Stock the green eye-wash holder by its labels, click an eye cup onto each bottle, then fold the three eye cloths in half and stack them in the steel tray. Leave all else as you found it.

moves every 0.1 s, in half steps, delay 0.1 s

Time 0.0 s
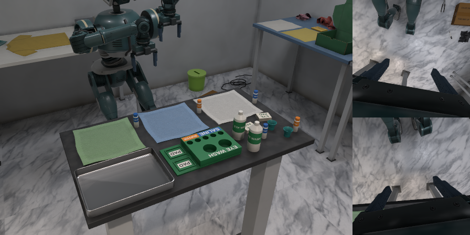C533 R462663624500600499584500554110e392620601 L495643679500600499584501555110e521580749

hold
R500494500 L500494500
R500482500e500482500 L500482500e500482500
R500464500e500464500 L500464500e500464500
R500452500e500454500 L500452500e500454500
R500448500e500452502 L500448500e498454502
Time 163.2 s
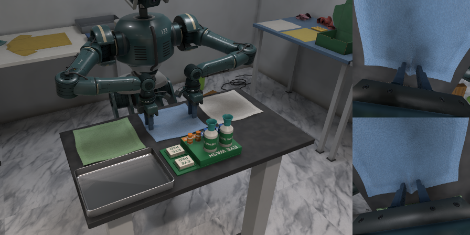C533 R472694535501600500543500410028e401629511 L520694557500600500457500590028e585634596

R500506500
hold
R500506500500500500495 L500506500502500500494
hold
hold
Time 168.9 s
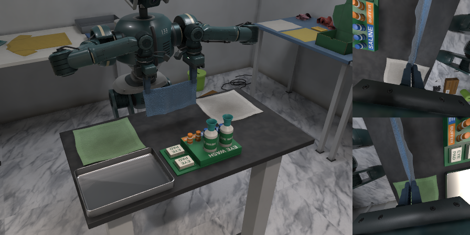C533 R472651534500600500544500410004e402608512 L520651557500600500457500590005e584610594

hold
hold
hold
hold
hold
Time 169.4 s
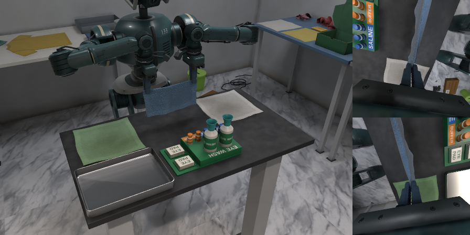C533 R472651534500600500544500410004e402608512 L520651557500600500457500590005e584610594

hold
hold
L500500500
hold
hold
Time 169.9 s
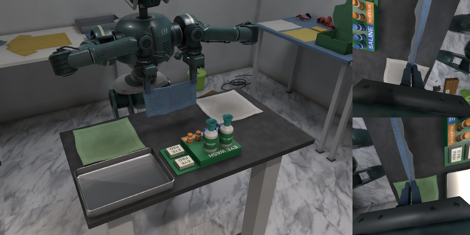C533 R472651534500600500544500410004e402608512 L520651557500600500457500590005e584610594

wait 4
B500499500
B500496500
B500492500
B500488500
B500484500
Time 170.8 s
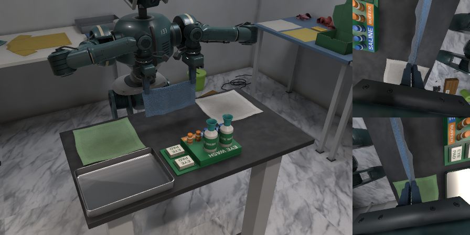C533 R471651534500600500544500410004e400608511 L519651557499600500457500590005e583610593

B500481500
B500477501
B501474501
B501471501
B500469500
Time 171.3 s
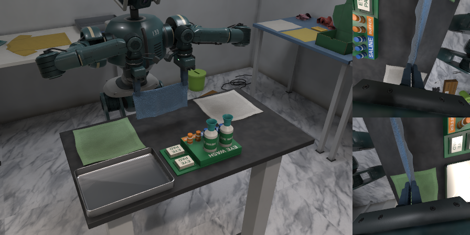C533 R461651529500600499544500410004e390608506 L509651552499600500457500590005e573610589

B500466500
B500464501
R498500498 B500463501
B500462501
B501462501
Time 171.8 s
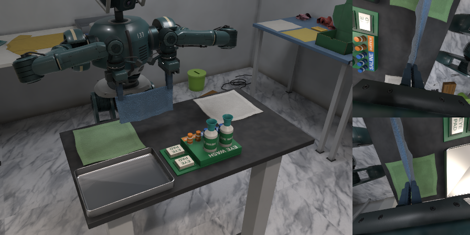C533 R444651520500600500544500410004e374608498 L492651544500600500456500590005e556610581

B501462501
B501462500
B500463500
B500464501
B500466501
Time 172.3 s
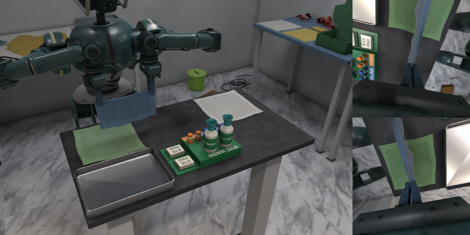C533 R426651511500600500544500410004e355608488 L474651535500600500456500590005e538610572

B500468501
B500470500
B501473500
B501476500
B500480501
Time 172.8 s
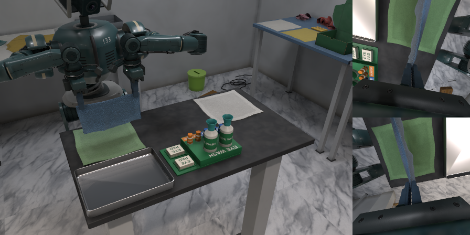C533 R411651504500600500544500410004e340608481 L459651528500600500456500590005e523610565

B500484501
B500487500
B500491500
B500495500
hold
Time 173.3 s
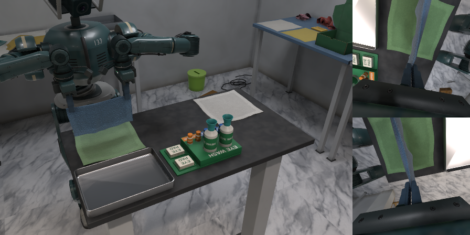C533 R403651500500600500544500410004e333608477 L452651524500600500456500590005e515610561

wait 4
R500500500 L500500500
hold
hold
hold
R505500489498500500500 L505500489498500498500
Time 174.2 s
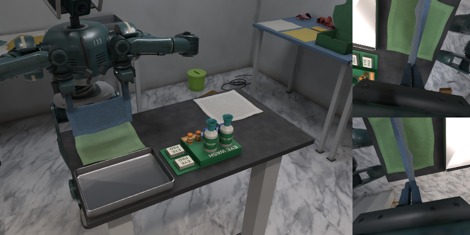C533 R403651500500600500544500410004e333608477 L451651524500600500456500590005e515610561

R510502477496500498500 L512500477
R516502462496500496500 L518502462496500498500
R520502454494500497500 L522504454494500497500
R523502448492500497500 L523502448491500495500
R523502448492500497500 L523502448491500495500
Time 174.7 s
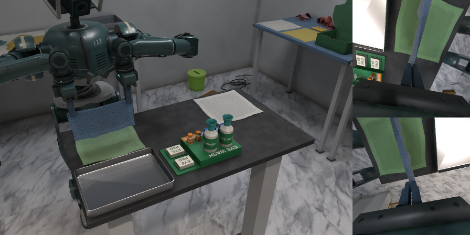C533 R408652490502600495544494410004e334608476 L456651513502600496456505590005e514611559

R523502448494500497500 L523502448492500497500
R523502450492500497500 L523502448492500497500
R523502450491500495500 L523502450491500495500
R523502450491500495500 L523502450489500495500
R521502450492500497500 L523502448490500497500
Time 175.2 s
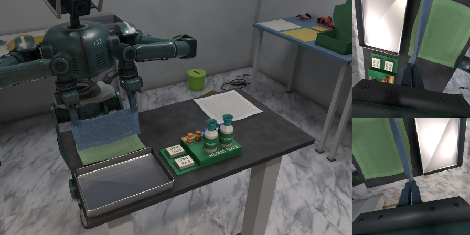C533 R414652477505599489544488411004e337609476 L462652501505599489456512589005e513611557

R521502450492500497500 L525502447492500497500
R523502448491500495500 L523502448491502495500
R523502448491500495500 L523502448491502495500
R523502450491502495500 L523502448491500495500
R523502450491502495500 L523502450492500497500
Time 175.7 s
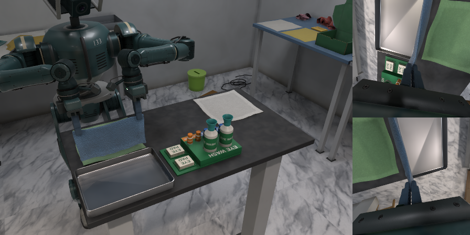C533 R420653463508598482543480412004e341610475 L468653487508598482457520588005e510612554

R523502448492500497500 L523500450492500497500
R523502448492500497500e518492500 L523500448491500495500
R523502450491500495500e516492500 L523502448491500495500
R521500450491500495500e516500500 L523502450492500497500
R523502450492500497500e522504500 L523502450492500497500
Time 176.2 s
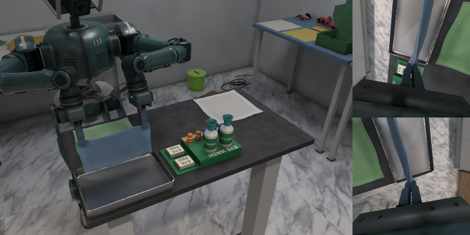C533 R426653449512596476542473413004e346610475 L474653472512596476458527587005e507612550

R523502448490500497500 L525500447489500495500
R523500450489500495500 L523500448489500495500
R523502450491502495500 L523502448491502495500
R523502450491502495500 L523502448492502497500
R523502448492500497500 L523500448492500497500
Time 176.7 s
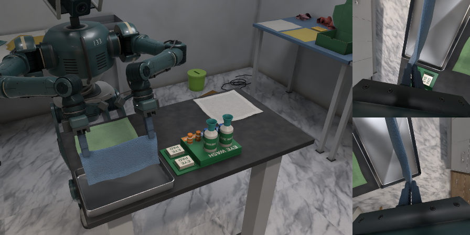C533 R433654434515594468540465416004e354611475 L482654457515594468460535585005e500613544

R523500450492500497500 L523500450491500495500
R521500452491500495500 L521500450491500495500
R518502460491500495500 L518500460492500497500
R513500471 L513500471
R507500485 L507498485496500498500
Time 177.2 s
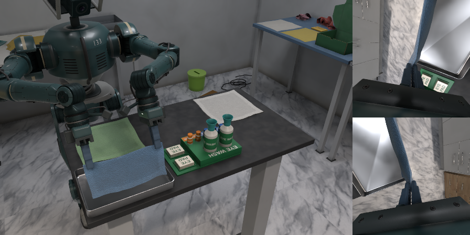C533 R438654423518591463539459418004e360612476 L487654446518591463461541582005e495613539

hold
L500498500
R500500500498500498500 L502500500
hold
hold
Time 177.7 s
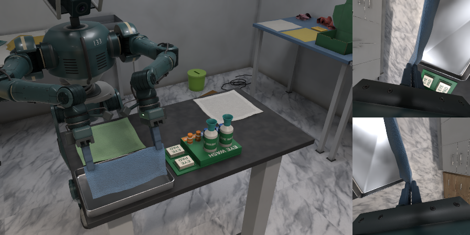C533 R439654422518591462539458418004e362612476 L487654445518591462461542582005e494613538

hold
hold
hold
hold
hold
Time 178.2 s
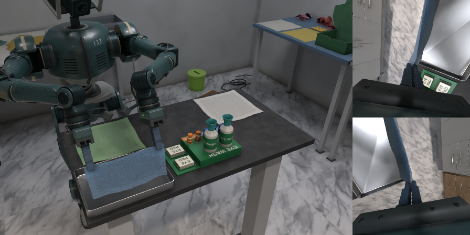C533 R439654422518591462539458418004e362612476 L487654445518591462461542582005e494613538

hold
hold
hold
hold
hold
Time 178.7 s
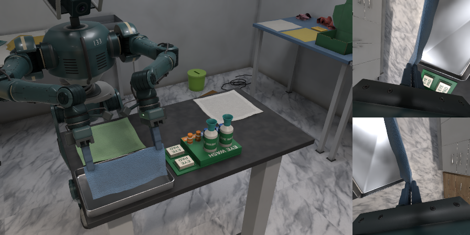C533 R439654422518591462539458418004e362612476 L487654445518591462461542582005e494613538

R500504500 L500504500
R500508500 L498510500
R498516498 L498516500
R498520500 L498520500
R500522500500502500500 L500522500
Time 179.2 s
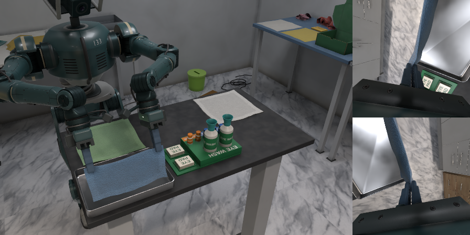C533 R438657422518591462539458418004e361613476 L487657445518591462461542582005e494614538

R500520500 L500522500
R500520500 L498520500
R498522500 L496520500
R496522502 L496520502
R496520504 L496522504
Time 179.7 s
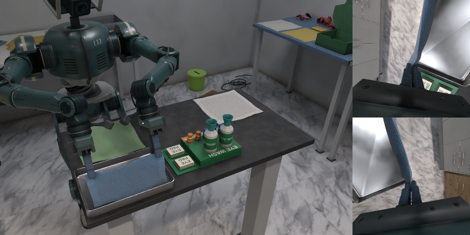C533 R438663422518591462539458418004e361616476 L486662445518591462461542582005e494617538

R497516508 L495518509
R495516513 L493516513500502500500
R491514515 L493514515
R491514515 L494514517
R493512515 L494512517
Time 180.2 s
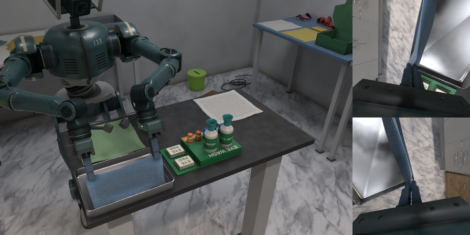C533 R436667425518591462539458418004e358618475 L485667448518591462462542582005e497619540

R493512515 L494512517
R491510515 L494512517
R492512517 L492512517
R492512517 L493512515
R493514515 L493512515
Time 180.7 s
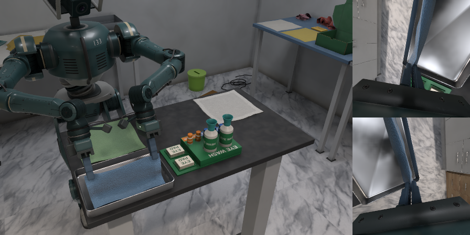C533 R434671430518591462539458418004e354619475 L483670453518591462461542582005e500621543

R493514515 L493514515
R493514515 L493514515
R493514513 L493514515
R493514513 L493514515
R495510511 L495512511
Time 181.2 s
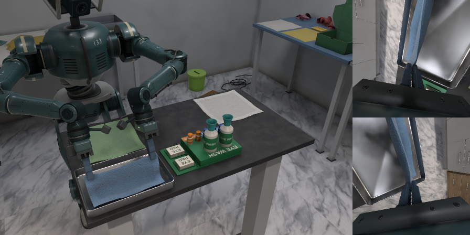C533 R433674434518591462539458418004e351621474 L481674457518591462461542582005e503622545

R497508508 L497508508
R496504504 L498504504
hold
hold
hold
R500500500498500500500
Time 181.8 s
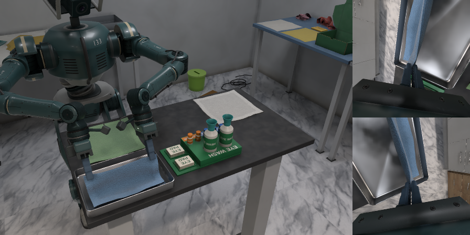C533 R432676435518591462539458418004e349621474 L480676458518591462461542582005e503623546

hold
hold
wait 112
R500504502 L498502502
R498508504 L497506506
R495512509 L495512511
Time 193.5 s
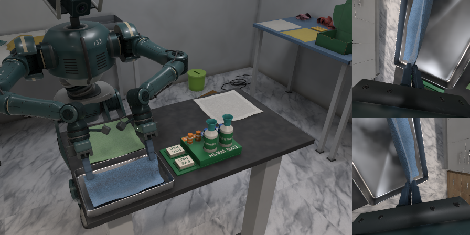C533 R432676435518591462539458418004e349621474 L480676458518591462461542582004e504623546

R493514513 L495516513498500498500
R493516515 L493518515
R495516513 L493516515
R495516513 L495516513
R493516513498500500500 L495516513
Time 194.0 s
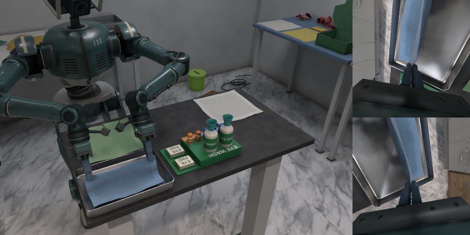C533 R430680439518591462539458418004e347623475 L478680462518590461462543582004e505625548

R493518513 L493516515
R493518513 L493516515
R493518513 L493518513
R493516513 L493518513500498500500
R493516513 L493516513
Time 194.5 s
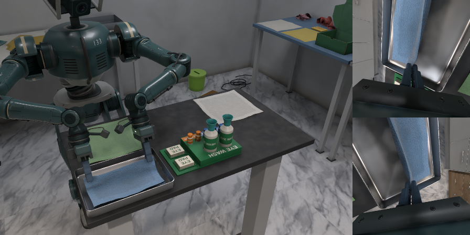C533 R429685442518590461539457418004e345625475 L477684465518590461462543582004e506627549

R493516513 L495516515
R493516513 L495516515
R495516513 L493516513
R495512511 L495512511
R497508508 L497508508
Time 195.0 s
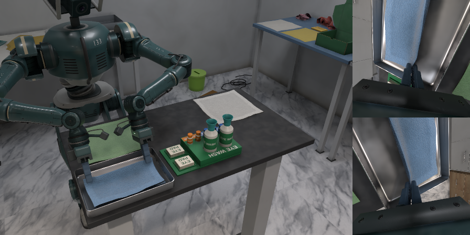C533 R427689446518590461539457418004e343628475 L475689469518590462461543582004e508630551

R498504504 L498504504
hold
L500500500
R500500500
R500500500500500502518 L500500500500500500518
hold
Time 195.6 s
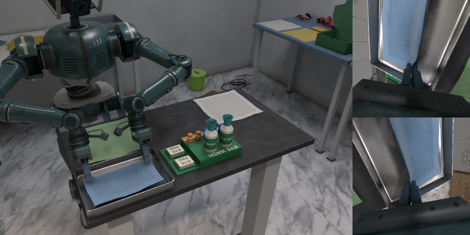C533 R426690447518590461539457418004e343628475 L474690470519590462461543582004e508630551

hold
hold
hold
hold
R497490506 L497490506
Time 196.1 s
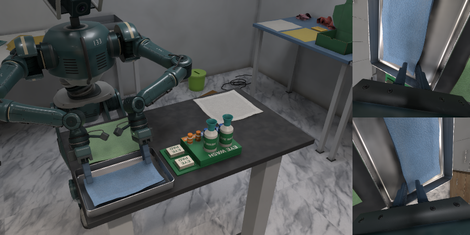C533 R426690447517591461539458418022e343628475 L474690470518590462461543582022e508630551

R493478515 L493478515
R488466523500502498500 L490464523
R485458530502502498500 L487458529502502500500e511472509
R483456536506500501500 L483456534504502502500
R484456538508500503500 L483456536506500503500
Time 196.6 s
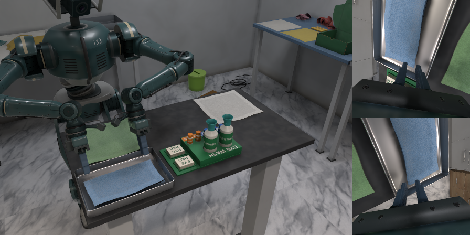C533 R424682453518591462538458418022e340625475 L472682475518591462462542582022e510626553

R484460540509500505500 L484460538509500505500
R482462540509500505524 L482462540511500505524
R480470544511500505500 L480470544511498505500
R479478550513500505500 L479480550513500505500
R479490556515500507500 L479490556515500507500
